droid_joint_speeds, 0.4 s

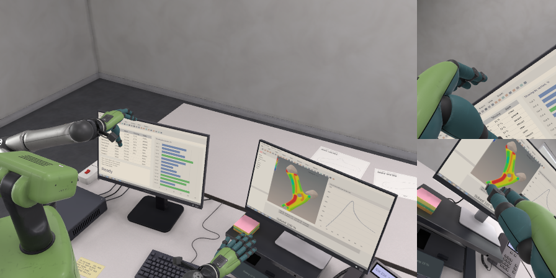R joints 55 36 -76 114 -4 -56 72, 586 -21 261, 54 21 -82, 76 29 58, 30, tips 55 104 75, 27 143 97, 4 153 102, -18 145 97, -40 124 84. L joints 79 102 -46 139 48 -85 68, 403 482 555, 47 34 -82, -66 -48 -58, 96, tips 15 12 123, 21 -102 126, 4 -107 125, -13 -106 121, -28 -104 102. Camera 133 -762 1306, 37 76 -54, 90 -44 0

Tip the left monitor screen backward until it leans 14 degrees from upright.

done
